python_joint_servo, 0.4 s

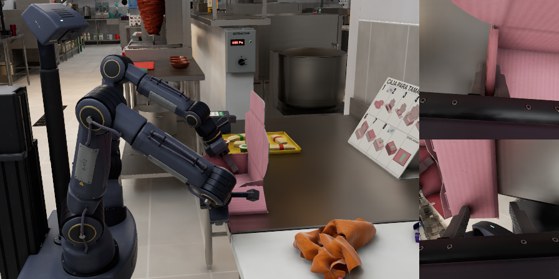R joints -6 15 -29 103 39 76 -36, 419 -202 826, 8 77 -63, 0 -63 -78, 62. L joints -46 19 -27 106 -34 36 40, 511 118 828, 53 0 -85, 0 -100 0, 9. Torso joints 278. Base. Camera 293 -1349 1366, 9 95 -28, 99 -10 -2
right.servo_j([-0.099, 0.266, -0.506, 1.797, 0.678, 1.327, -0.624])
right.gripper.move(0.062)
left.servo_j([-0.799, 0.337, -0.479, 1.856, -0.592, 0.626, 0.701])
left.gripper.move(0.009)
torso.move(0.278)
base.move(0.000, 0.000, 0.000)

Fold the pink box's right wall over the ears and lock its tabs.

right.servo_j([-0.093, 0.236, -0.482, 1.824, 0.788, 1.312, -0.627])
right.gripper.move(0.047)
left.servo_j([-0.800, 0.352, -0.487, 1.865, -0.598, 0.611, 0.720])
left.gripper.move(0.000)
base.move(0.000, 0.000, -0.001)
